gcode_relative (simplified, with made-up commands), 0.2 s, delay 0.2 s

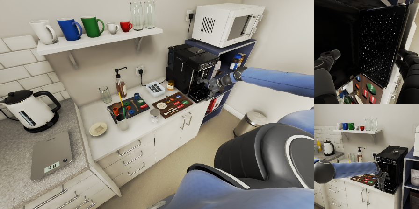R 619 -891 74, 65 -1 -76, -76 2 -65, 147, tips 0 -80 177, 15 89 175, -15 89 175. Base. Head -34 44. Camera 116 -57 745, 60 -41 -69, -57 -82 -1

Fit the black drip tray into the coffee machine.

G91 G1 X0.0 Y0.0 Z0.0 A0.0 B0.0 C0.0 S128.0
M100 (index) 0.0 -5.1 -0.4
M100 (middle) 0.0 -5.1 -0.7
